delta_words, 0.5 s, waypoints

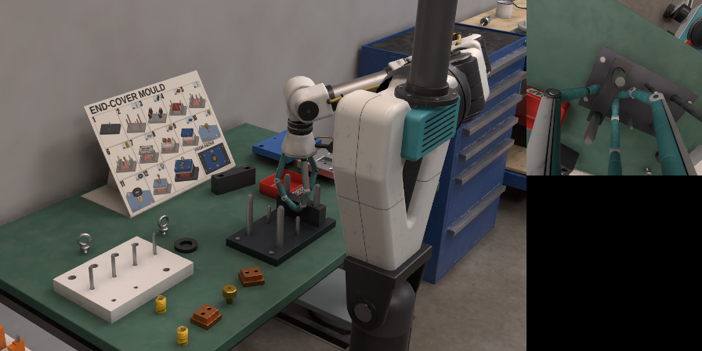R 105 829 1610, 1 100 1, -66 2 -75, 17, tips 0 -33 198, 7 3 197, -2 3 197. Base. Camera 1735, 1 42 91, 100 -3 0

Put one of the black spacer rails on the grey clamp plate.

R right 1 down 1 tipaway 0 open 3t500498500i501500500m499500500 B500500500
